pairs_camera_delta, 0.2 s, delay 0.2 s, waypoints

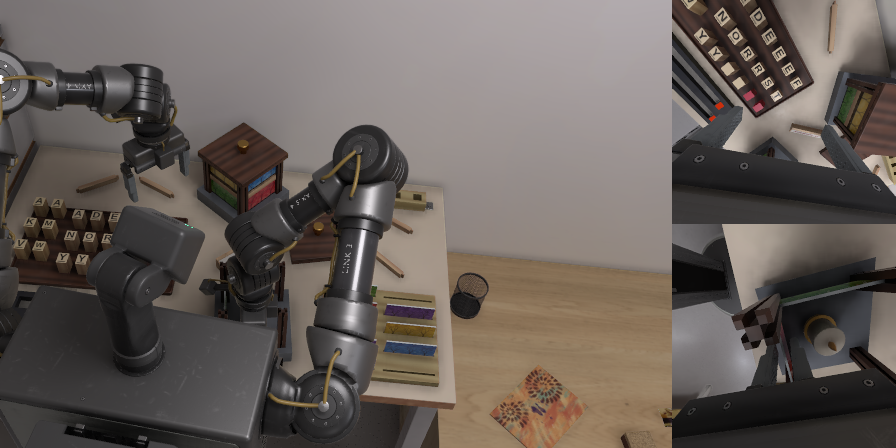R -163 215 1391, -9 65 76, -9 -76 64, 18. L -359 -85 1439, -9 65 75, 73 -47 49, 110. Base. Camera 1266, 10 -65 -76

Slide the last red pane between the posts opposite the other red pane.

R: position x=+0 y=-2 z=-3 rotation rx=+0.1 ry=-0.2 rz=-0.4 grip=+1 | L: position x=+0 y=+0 z=+0 | base forward=+0 left=+0 turn_left=+0.0
